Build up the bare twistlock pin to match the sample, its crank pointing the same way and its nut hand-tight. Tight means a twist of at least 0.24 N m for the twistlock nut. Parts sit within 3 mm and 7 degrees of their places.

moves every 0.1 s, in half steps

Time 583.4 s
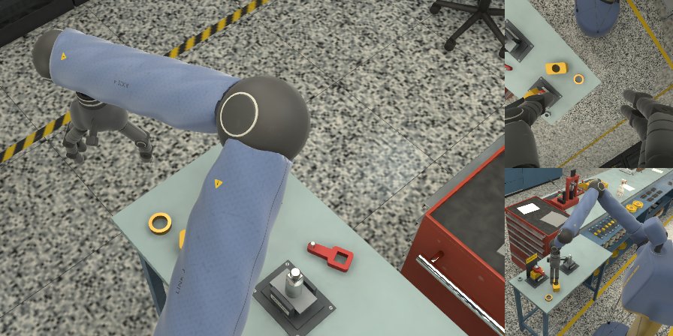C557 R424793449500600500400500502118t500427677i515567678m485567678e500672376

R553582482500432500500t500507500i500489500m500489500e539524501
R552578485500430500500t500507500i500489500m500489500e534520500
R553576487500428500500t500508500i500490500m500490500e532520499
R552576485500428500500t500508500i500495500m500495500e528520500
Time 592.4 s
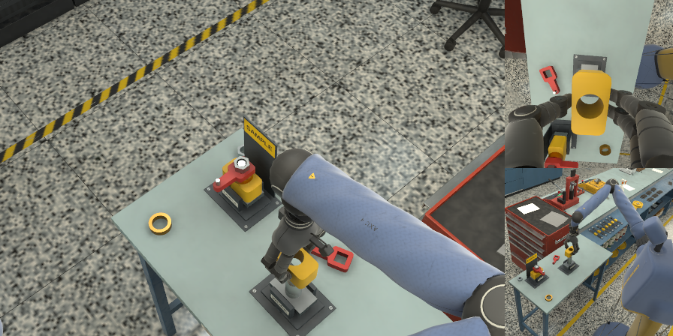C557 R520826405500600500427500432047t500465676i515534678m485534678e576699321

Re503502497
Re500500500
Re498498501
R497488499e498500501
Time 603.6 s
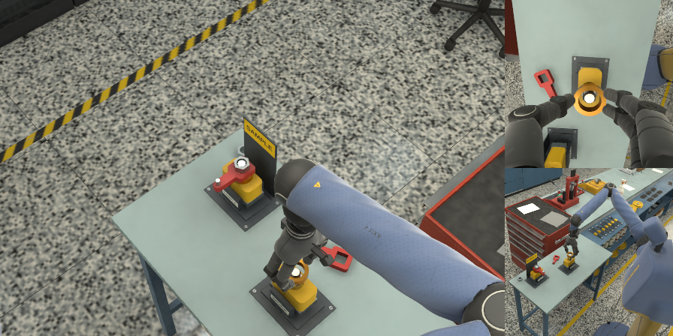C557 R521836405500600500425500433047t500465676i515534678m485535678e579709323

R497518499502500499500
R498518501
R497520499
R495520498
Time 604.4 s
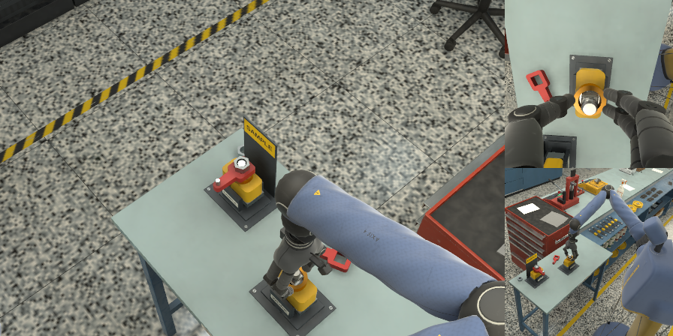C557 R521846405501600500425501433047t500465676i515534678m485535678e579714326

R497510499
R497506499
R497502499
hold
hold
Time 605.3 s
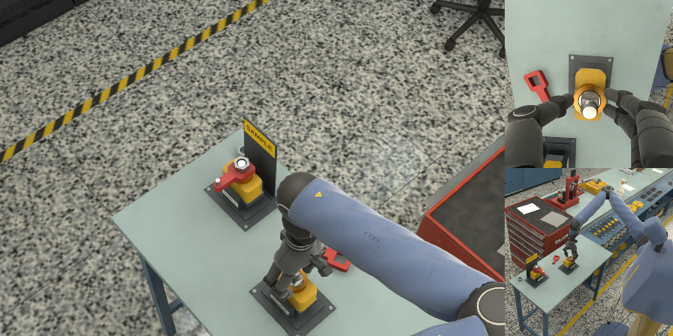C557 R521847405500600500425500433051t500463677i515535678m485536678e580716326

R497478499t500497500i500504500m500504500
R497456499t500492500i500509500m500508500
R503432503500496500500t500487500i500513500m500512500e497466480
R516420513500490500500m500510500e494460479
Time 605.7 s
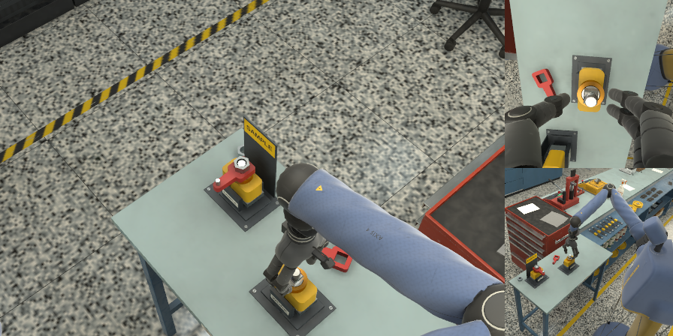C557 R522837406500600501427501432070t500453677i515546678m485546678e579711324

R539430535500484500500i500506500m500506500e493468488
R561454554500480500500e491482503
R573488565499478498500
R576516568499478498500
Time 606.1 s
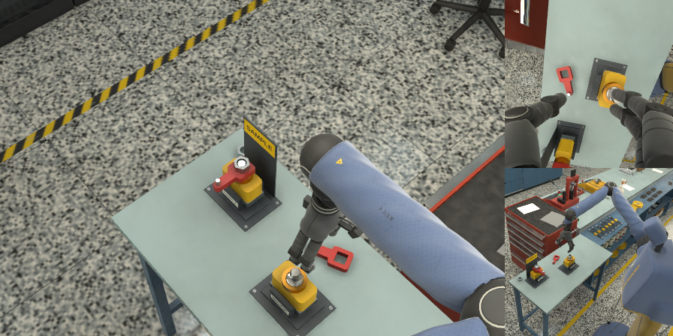C557 R535830418500600500438500421078t500449677i515549678m485549678e578706323

R572542563499476498500
R563562554501476497500e496536540
R549580541501478497500e498544539
R534590528504480499500e501554536
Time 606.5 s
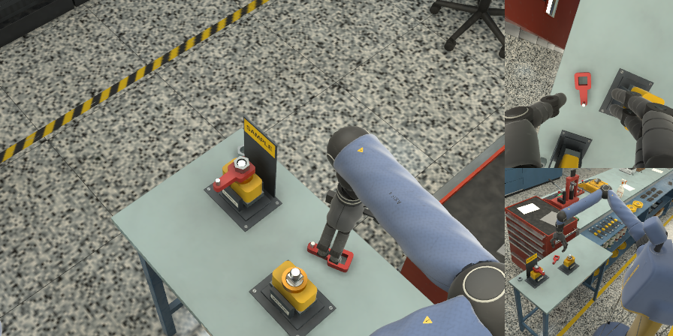C557 R548845429499600499452499412078t500449677i515549678m485549678e576713332

R519594516504484499500e511574524
R509584507504488499500e514580516
R503566501
R497546499
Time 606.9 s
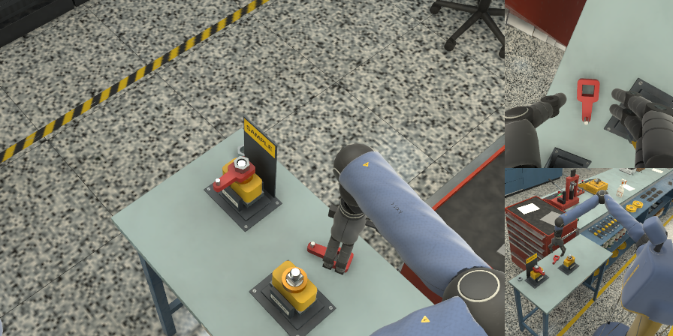C557 R551862431500600500459500409078t500449677i515549678m485549678e578726336

R495522498
hold
hold
hold
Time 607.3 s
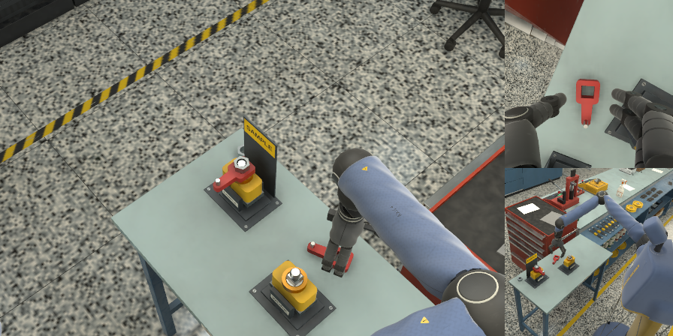C557 R551864431500600501459501409078t500449677i515549678m485549678e578728336

R501512502t500504500i500496500m500496500
R501526504t500505500i500495500m500495500e500536513
R501534504497500499500t500505500e505552509
R500536500t500505500i500495500m500495500
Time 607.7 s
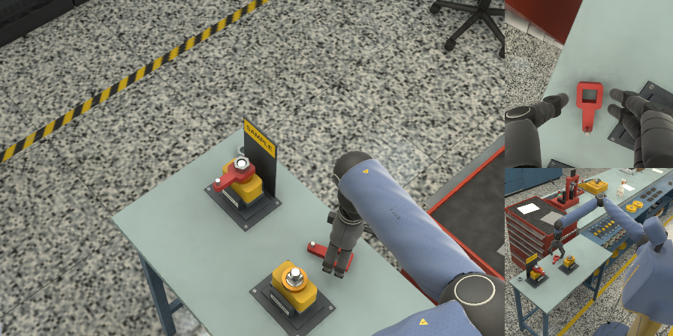C557 R551870432500600500459500409069t500454677i515545678m485545678e579733338

R499530498t500505500i500495500m500495500
R496522500t500505500i500495500m500495500
R496510500t500505500i500495500m500495500
Rt500505500i500495500m500495500
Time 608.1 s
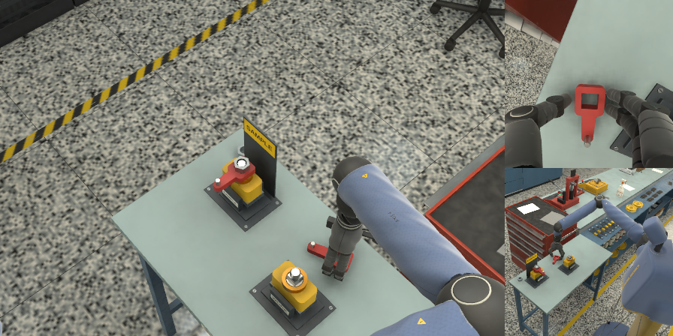C557 R551874432500600500459500409058t500459677i515539678m485539678e579737339

Rt500505500i500494500m500495500
Rt500505500i500494500m500494500
Rt500505500i500499500m500494500
R497496499t500505500m500500499
Rt500504499i500496499m500496499
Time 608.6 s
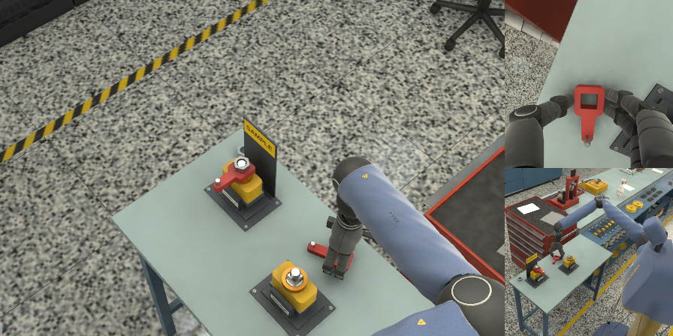C557 R551874432500600500459500409049t500465677i515536679m485536678e579737339

Rt500512496i500489497m500490497
Rt500519494i500482496m500483496
Rt500521493i500482495m500482495
Rm500482496
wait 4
R498494501
hold
hold
hold
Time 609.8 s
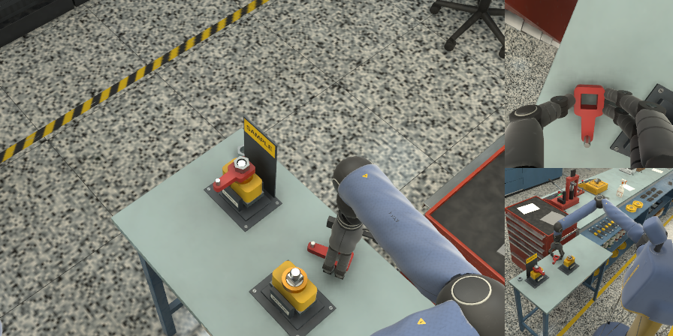C557 R551874432500600500459500409045t500466676i515534678m485534678e579737339

R497474499
R497452499500496500500
R497428499500486500500
R495408498500472500500
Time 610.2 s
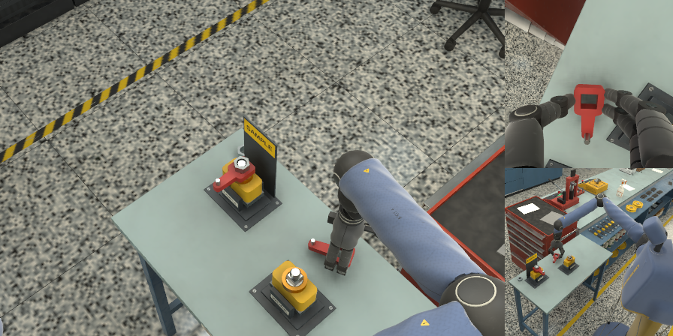C557 R552866432500600500463500407045t500466676i515533678m485534678e579733337

R492392496500460500500e496436482
R486388490500450500500e493432481
R476392481500442500500e494436477
R463398469498436501500e496440472
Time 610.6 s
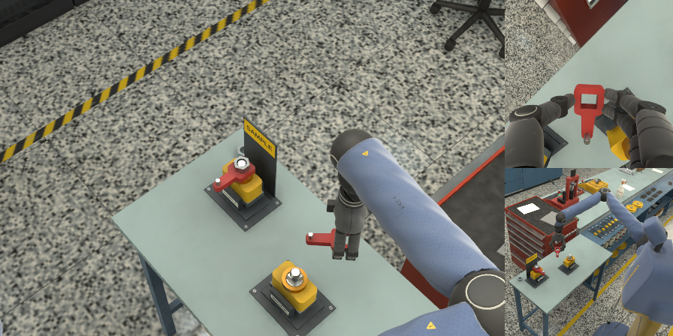C557 R549844430501600501498501400045t500466676i515533678m485534678e578718332

R447416456498436501500e497446469
R435434445498438501500e499456468
R425454436498440501500e501470470
R420472434498446501500e502480476
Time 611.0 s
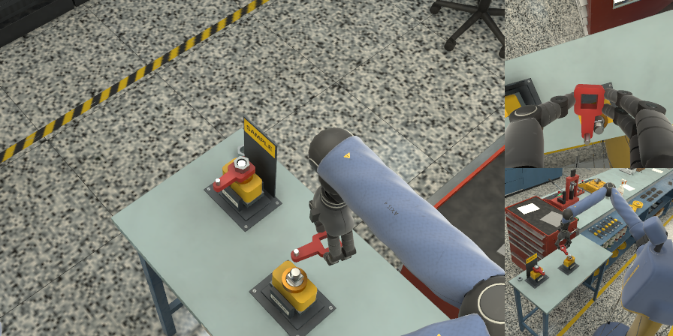C557 R539831420501600501538500408045t500466676i515533678m485534678e578708324

R423484437497456503500e502488482
R433492446497468503500e502494489
R451502459499480503500e504502492
R467510474
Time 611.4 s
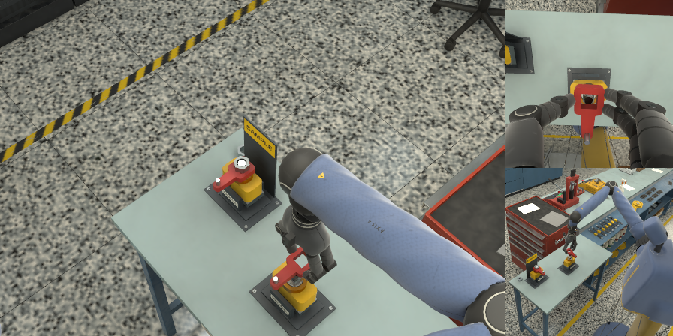C557 R524829408501600501564500423045t500466676i515533678m485534678e578705321

R482508485498498501500
hold
hold
R497494499499500503500
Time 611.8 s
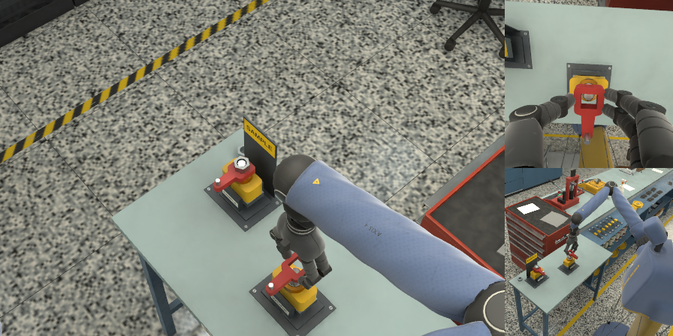C557 R521831405501600501566500425045t500466676i515533678m485534678e578706322

hold
hold
hold
hold
R496496500
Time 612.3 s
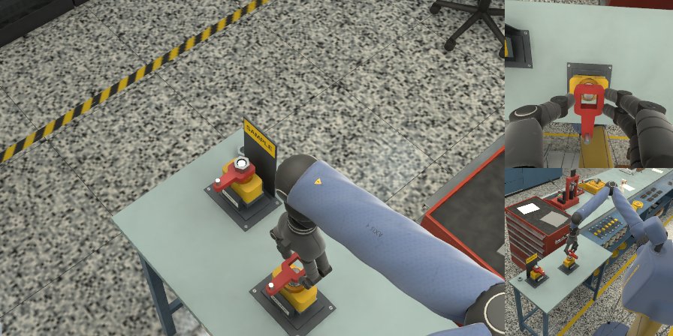C557 R521831405500600500566500425045t500466676i515533678m485534678e578706321

hold
hold
hold
R495504498492500507500
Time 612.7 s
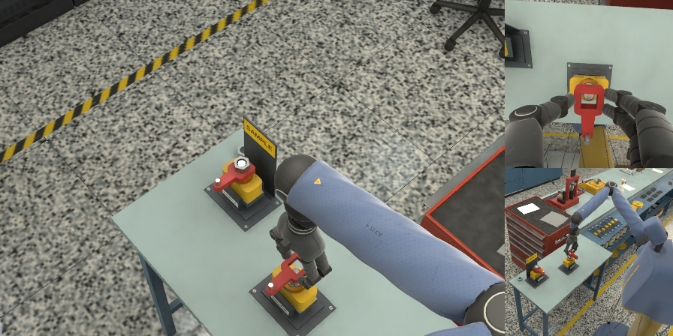C557 R521831405500600500566500425045t500466676i515533678m485534678e578706321

R495512498485502512500
R497514499
R498512501
R497514497
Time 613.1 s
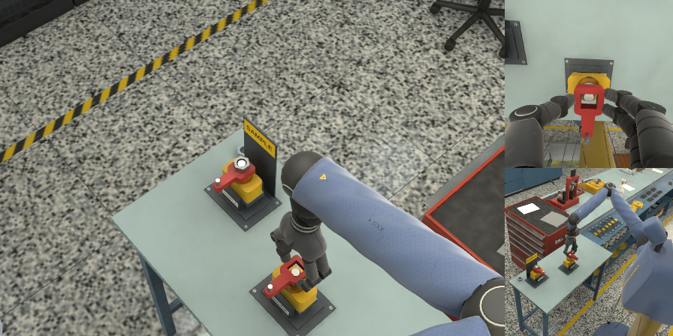C557 R521836405495600494565499424045t500466676i515533678m485534678e578709324

R497516497
R495518498
R496520500
R497518499
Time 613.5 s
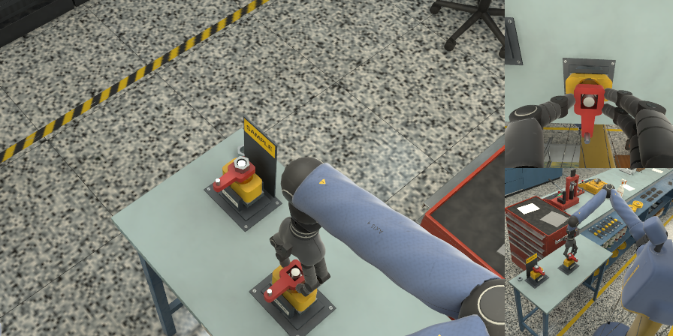C557 R521841405495600494565499424045t500466676i515533678m485534678e579712326

R497514499
R497510499e498508507
R497506499e500504504
R497500499
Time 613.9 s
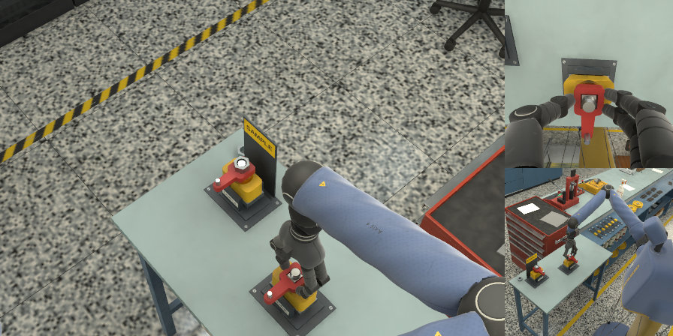C557 R521843405495600494565499424045t500466676i515533678m485534678e579713327

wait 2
R497500499t500511498i500492499m500491498
R497498499t500501500i500499500m500499500
Rt500498500i500501500m500501500
R497494499t500497500i500503500m500503500
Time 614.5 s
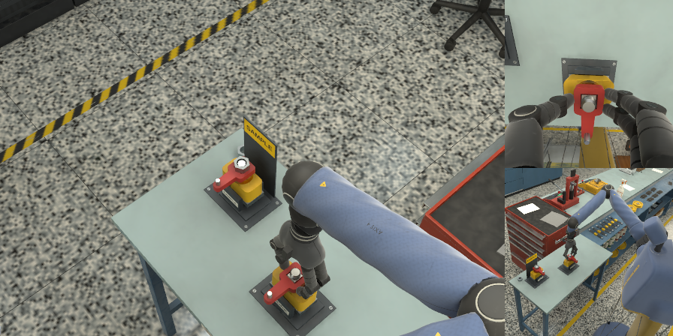C557 R521843405495600494565499424049t500464677i515535678m485535679e579713327

R496478500t500497500i500504500m500504500
R497460503t500494500i500507500m500507500
R505448526502496499500t500494500
R513448553502492499500i500504500m500504500
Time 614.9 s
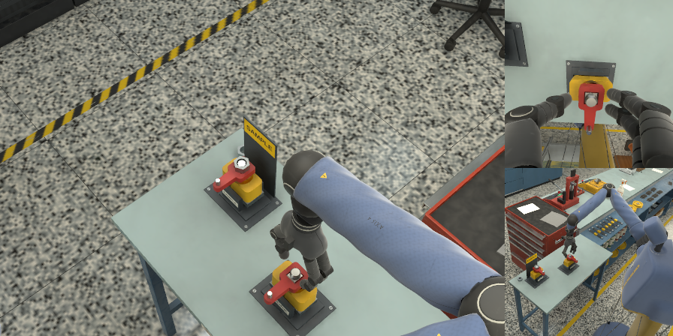C557 R522835409495600495567500425061t500458677i515541678m485541678e578710326

R520470582501488497500e469480550
R524494600501484497500e463492567
R526510605502482499500e463506573
R528516603502482499500e463514573
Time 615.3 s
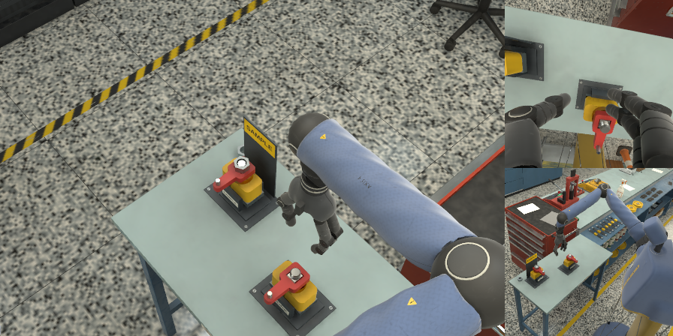C557 R528835430496600494575499434063t500457677i515542678m485542678e571707338

R528520603504480499500e461518574
R528522603504478499500e456520576
R527522601504478499500
R526520604506476498500e458540575
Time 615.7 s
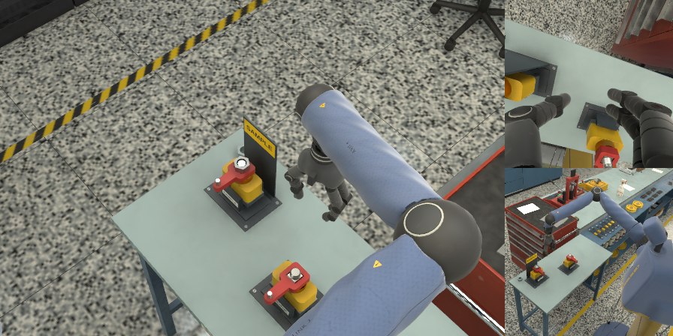C557 R534840453496600495585501447063t500457677i515542678m485542678e561711355

R524522604506476498500e460556575
R522524605506476498500
R516524605504476499500
R507524604503476497500
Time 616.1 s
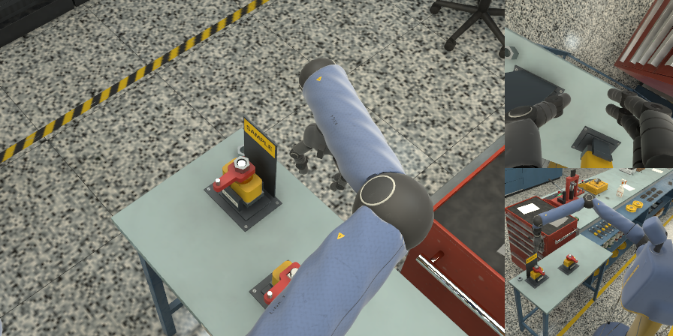C557 R538845476496600496593502463063t500457677i515542678m485542678e549720372

R492524605505476496500
R481524605505476496500
R466524598505476496500
R448524594506476498500
